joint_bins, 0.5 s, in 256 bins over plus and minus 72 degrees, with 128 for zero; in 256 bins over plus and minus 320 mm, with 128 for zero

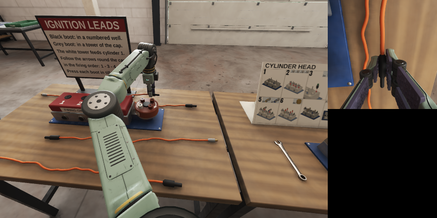R joints -43 99 84 57 -93 -95 75, 884 158 63, 9 1 -100, 100 1 9, 11. Torso joints 564. Base. Camera 240 9 502, 76 8 -65, 11 -99 0

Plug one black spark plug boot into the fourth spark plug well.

117 139 116 156 126 143 116 1 128 128 128 128
